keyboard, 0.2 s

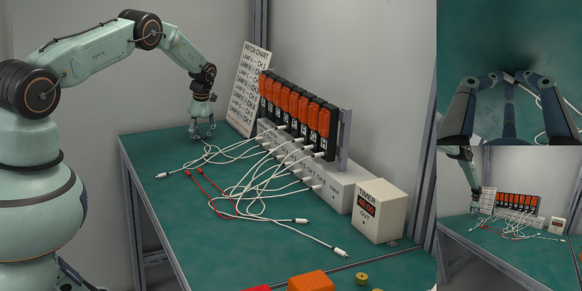R -82 659 1626, -8 98 15, 47 18 -86, 24, tips 0 -20 147, 17 10 147, -17 10 146. Base. Camera 681, -1 40 92, 100 2 0

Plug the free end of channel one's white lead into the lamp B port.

> a1 f3 w1
